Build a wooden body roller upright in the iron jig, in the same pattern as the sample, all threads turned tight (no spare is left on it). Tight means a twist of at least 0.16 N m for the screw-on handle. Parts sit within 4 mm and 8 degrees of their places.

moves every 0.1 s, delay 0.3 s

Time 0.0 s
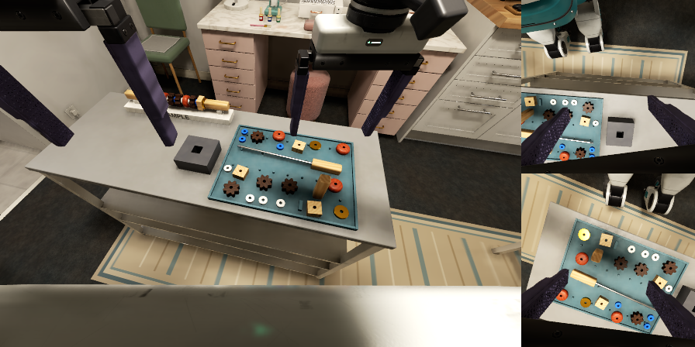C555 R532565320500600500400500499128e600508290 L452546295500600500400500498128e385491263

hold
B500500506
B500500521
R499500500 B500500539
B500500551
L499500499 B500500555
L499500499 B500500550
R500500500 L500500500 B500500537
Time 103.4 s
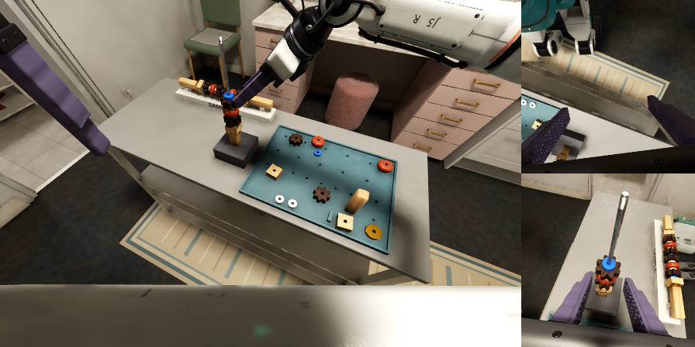C555 R488572358437574523534499594054e592526299 L432546289500600500401500488128e372502249

R531537514500508500500
R531538514500509500500
R532538514500509500500
R531538514500509500500
R530537514500508500500
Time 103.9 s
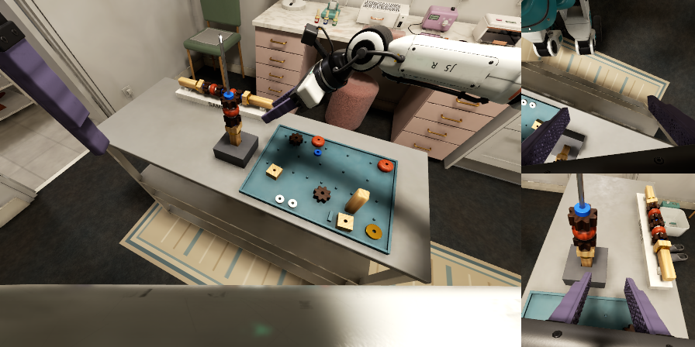C555 R506590364441574531547500588054e603533294 L432546289500600500401500488128e372502249

R529535513500508499500
R524528510500507499500
R517520507500505500500
R509510504
hold
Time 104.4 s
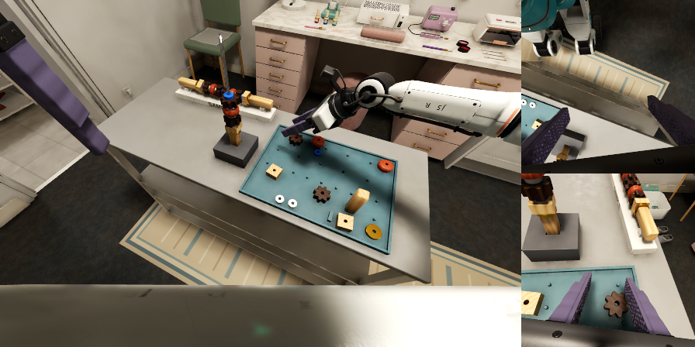C555 R522610372446574540560500580054e607542290 L432546289500600500401500488128e372502249

R500500501
hold
hold
R500503501
R500507501
R500511501
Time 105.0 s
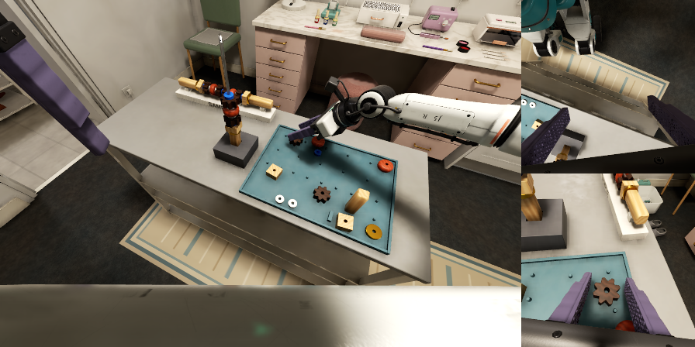C555 R527616374448574542564500577054e607545289 L432546289500600500401500488128e372502249

R500513500500499500500
R500513500
R500511500
R500507500
hold
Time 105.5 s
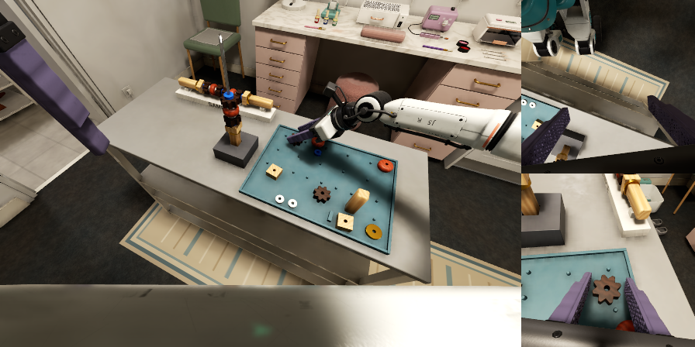C555 R527620374448574542563500578054e606547289 L432546289500600500401500488128e372502249

hold
R500500500500500500460
R500500500500500500460
R500500500500500500460
hold
R500500500500500500490
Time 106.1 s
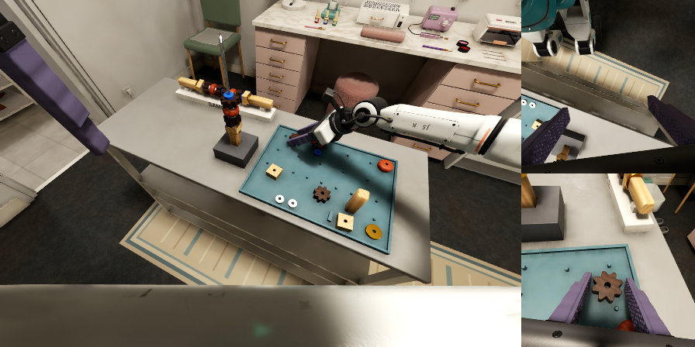C555 R527623374448574542563500578054e606549289 L432546289500600500401500488128e372502249

R500500500500500500490
R500500500500500500490
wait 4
R500487500
R499472500
R494459498500499500500e505478500
R487453495500496500500e503475501
R482451494500495500500
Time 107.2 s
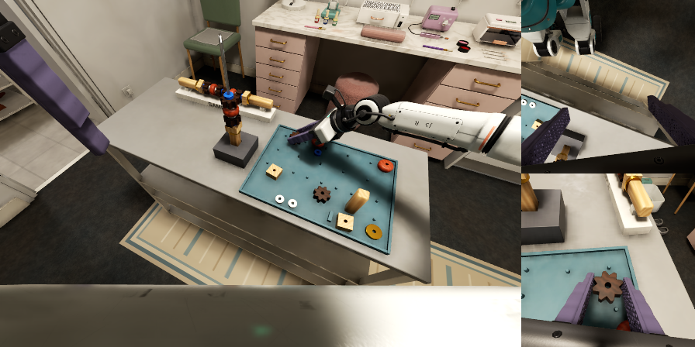C555 R527619374448574542563500578046e606548289 L432546289500600500401500488128e372502249

R479451493500494500500
R478451492500494500500
R478451492500494500500
R478451492499494500500
R478451493499494500500
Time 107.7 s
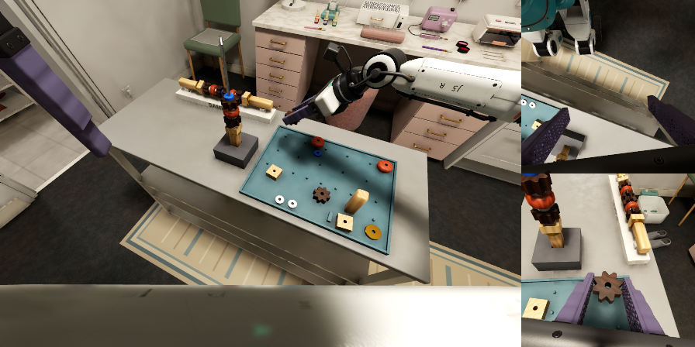C555 R519594371445574539557500582046e607537290 L432547289500600500401500488128e372503249

R478451493500494500500
R478452492500494500500e486477506
R478452492500494500500
R478451493500494500500
R479451493500494500500
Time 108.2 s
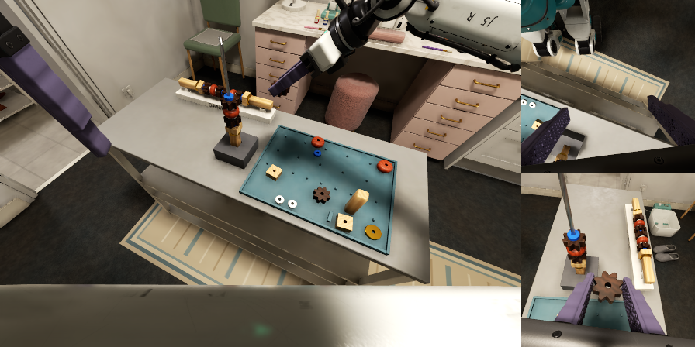C555 R507568367441574532547500588046e602526293 L432546289500600500401500488128e372503249

R478452493500494500500
R474458493500494500500
R470466495500495500500
R467479498501497501500
R467491500
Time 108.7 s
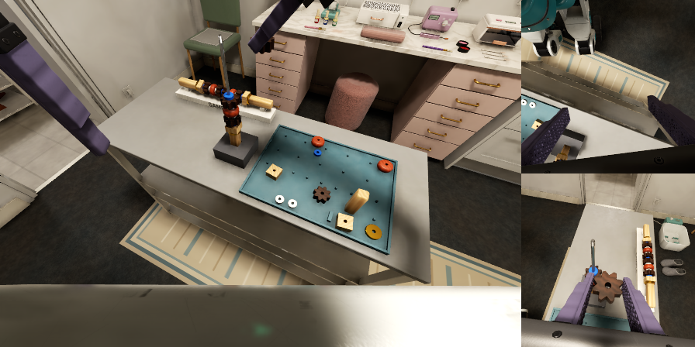C555 R495541362438575524537500593046e591514297 L432546289500600500401500488128e372502249

R470501501
R475504502500500500500
R486504501
hold
hold
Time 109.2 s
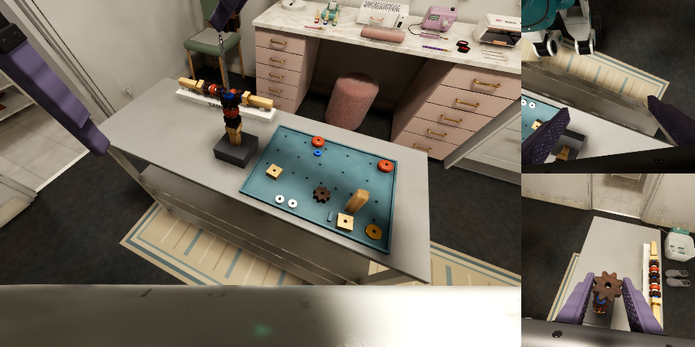C555 R478534361437574522533500594046e576508300 L432546289500600500401500488128e372502249

hold
R499501500
R499502500
R499503501
R499504501
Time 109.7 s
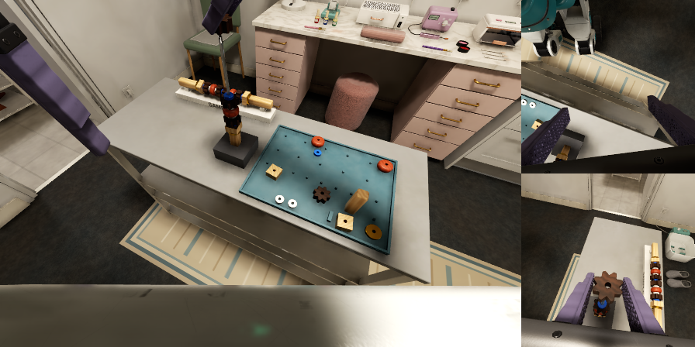C555 R476535361437574522533500594046e573508301 L432546289500600500401500488128e372502249

R499505501
R499505500
R500504500
R500504500
R500503500
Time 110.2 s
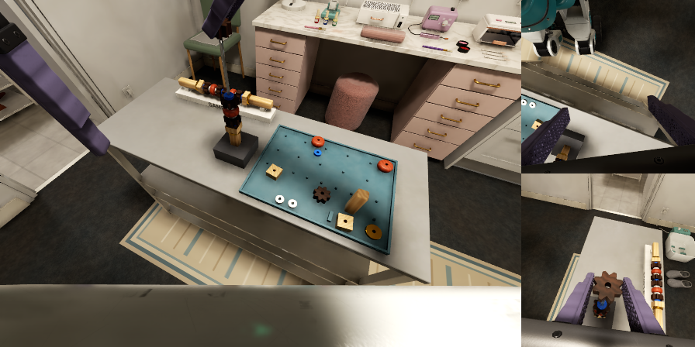C555 R476537362437574522533500594046e573509301 L432546289500600500401500488128e372502249

hold
hold
R500510500
R500522500
R500532500e508513502
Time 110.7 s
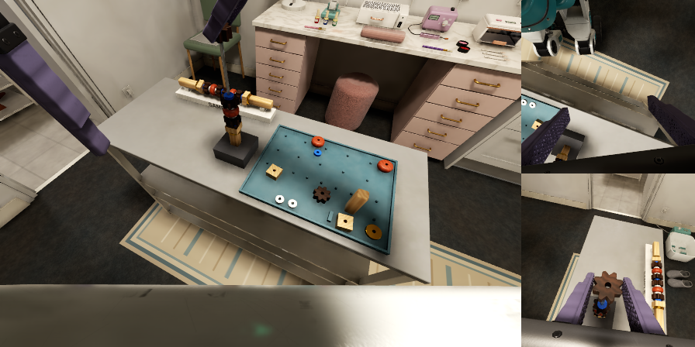C555 R476538362437574522533500594046e574510301 L432546289500600500401500488128e372502249

R500537500e509513501
R500540500
R500539500
R501535500
R500529500
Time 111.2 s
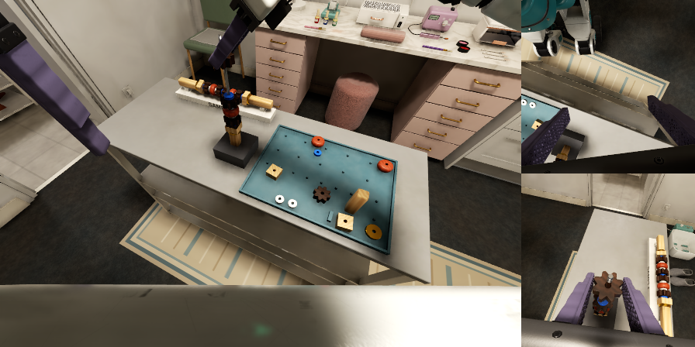C555 R475553362437574522533500594046e577515302 L432546289500600500401500488128e372502249

R500520500
R500513500500500500510
R500506500
hold
hold
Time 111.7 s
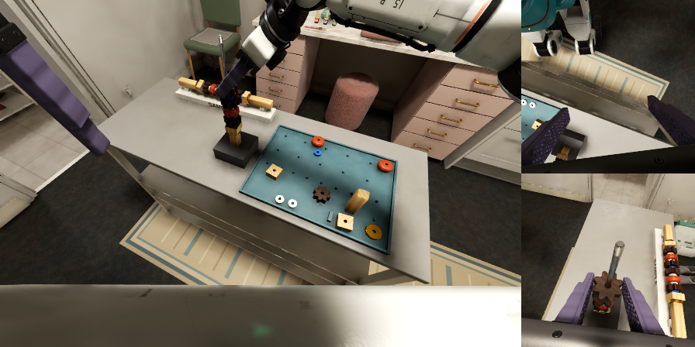C555 R476568362437574522533500594046e579523303 L432546289500600500401500488128e372502249

hold
hold
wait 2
R512499495
R525498490500499500475
R534499487500498500500
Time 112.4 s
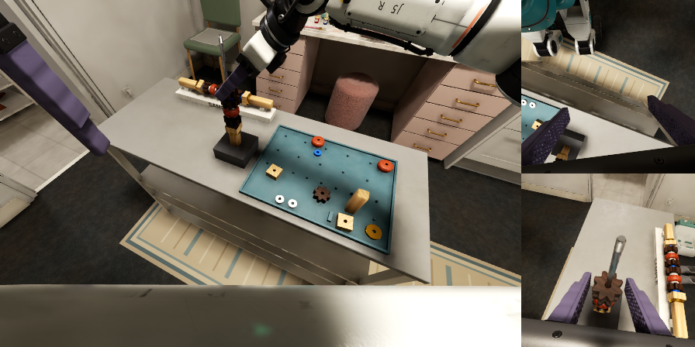C555 R476570362437574522533500594056e579524303 L432546289500600500401500488128e372502249

R534504482500496500500
R526514478500490500500
R517523474499485500500
R512528473499482500500
R511529473499481500500
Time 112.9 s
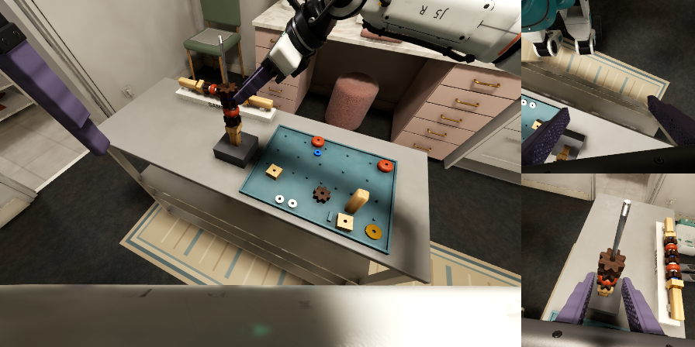C555 R488570356436574521530499595034e592525298 L432546289500600500401500488128e372502249

R511529473499482500500
R511529473500482500500
R511529473500482500500
R511528474500482500500
R512528474500482499500
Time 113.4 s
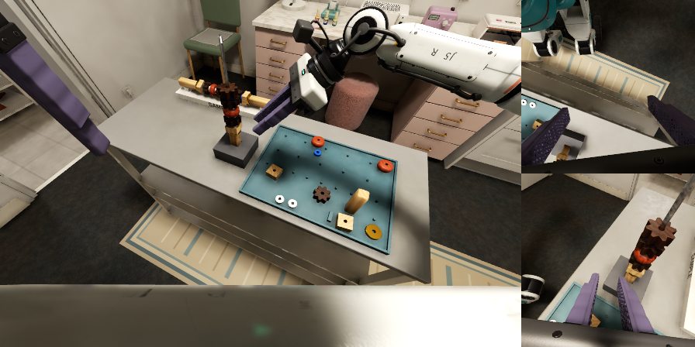C555 R496584342433574499499500600031e600536295 L432546289500600500401500488128e372502249

R512528473500481499500
R512529473499481500500e498511499
R512529473499482500500
R513528474500483499500
R512526475500483499500
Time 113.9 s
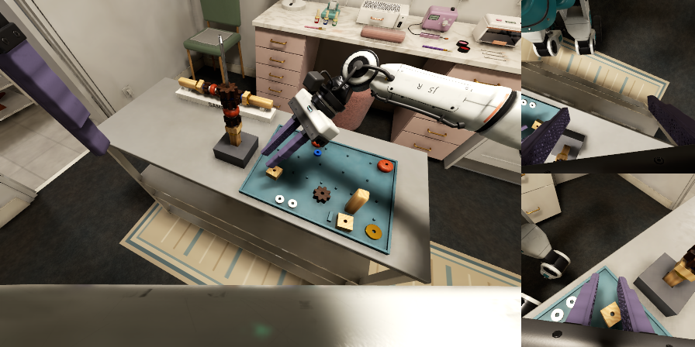C555 R503599327437574477466499594031e601545293 L432546289500600500401500488128e372502249

R510521481500486500500
R507516486500490500500
R504509492500495500500
hold
hold
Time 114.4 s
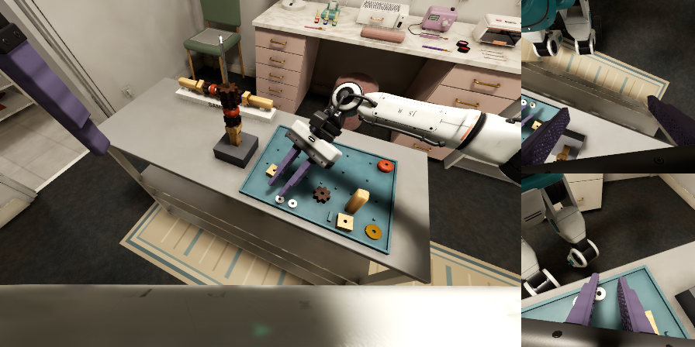C555 R509614314447574459438500579031e600551292 L432546289500600500401500488128e372502249

R501499501500500499500
hold
R500500500
hold
R499503500500503500500
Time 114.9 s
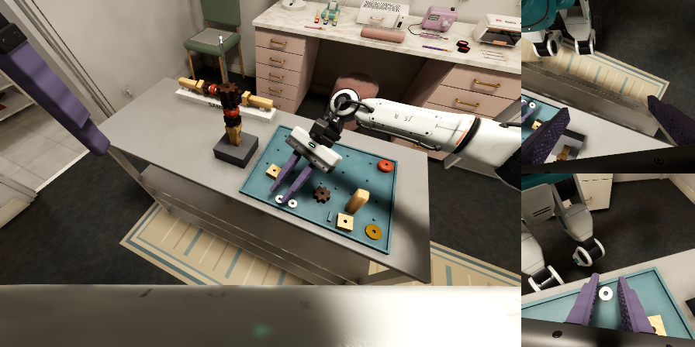C555 R510616312449574456435500576031e600552292 L432546289500600500401500488128e372502249

R499506501500506500500
R500509501500506500500
R501512501500505500500
R500514500
R500513500
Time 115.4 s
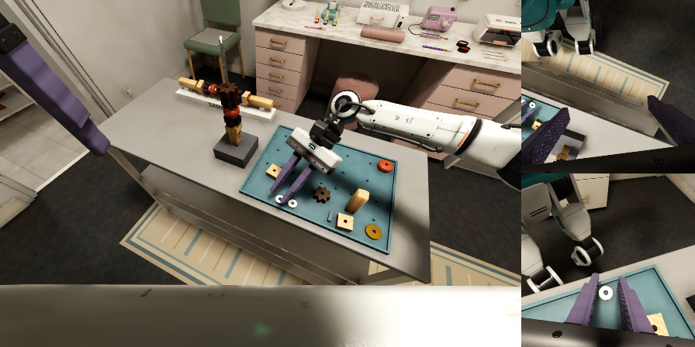C555 R510617313448575459438500579031e601553292 L432546289500600500401500488128e372502249

R500508501
R500503501
hold
R500500500500500500469
hold
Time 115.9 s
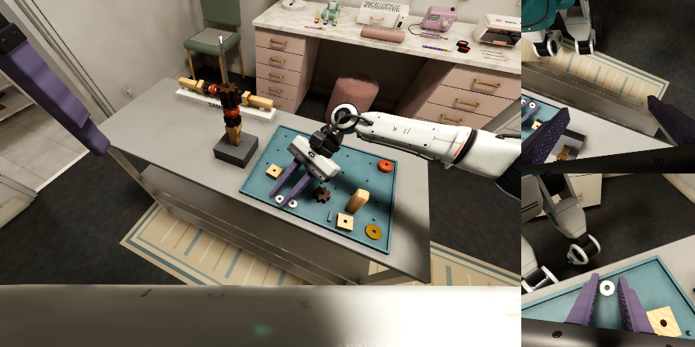C555 R510623313446574461442500581031e601556290 L432546289500600500401500488128e372502249

hold
hold
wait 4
R499486500
R499471501500501500500
R496460507500505500500
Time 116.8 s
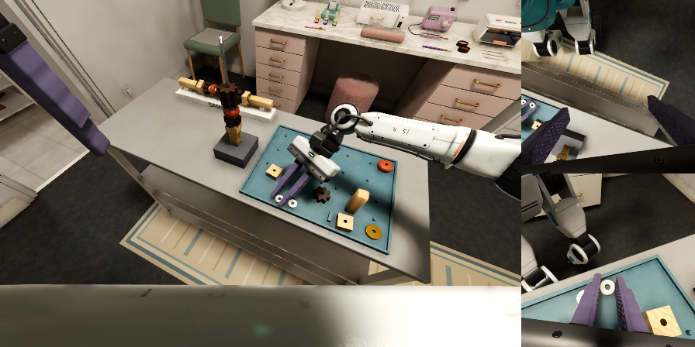C555 R511623313446574461442500581023e601556290 L432546289500600500401500488128e372502249

R492453513500509500500
R488450519500513500500e504476503
R487451522500515501500e503475503
R486451523500516501500
R486451523499517501500
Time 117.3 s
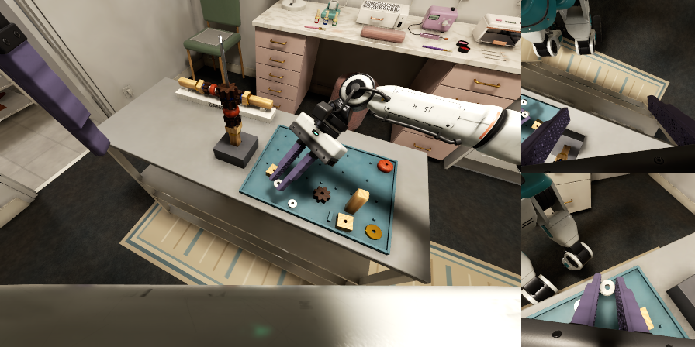C555 R508604317443575467450500587023e604549291 L432546289500600500401500488128e372502249

R486451524500517500500
R487451524500516500500
R487451524500516500500
R487452523500516501500
R487452523501517501500e492470502
